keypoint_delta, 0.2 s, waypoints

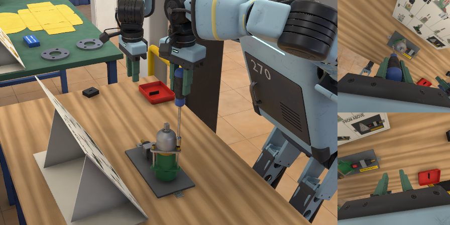R -100 638 1287, 0 100 0, -45 0 89, 31. L 40 536 1017, -1 100 0, -74 -1 68, 29. Base. Camera 849, 1 51 86, 100 -2 0

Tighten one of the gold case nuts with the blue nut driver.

R500500500 L501500500516500470483500527
